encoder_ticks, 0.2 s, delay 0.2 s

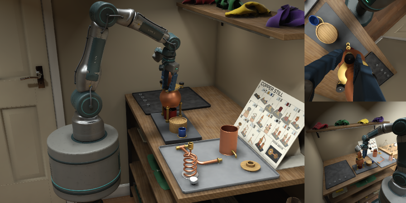R joints -12 10 110 11 62 -22, 457 134 228, -8 16 -98, -47 86 17, 34. Torso joints 152. Base. Camera -52 -1567 825, 23 90 -36, 97 -26 -2
1911,2165,3304,2174,2755,1796,34,152,0,0,2048

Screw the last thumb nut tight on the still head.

1913,2171,3296,2167,2770,1722,17,152,0,0,2048
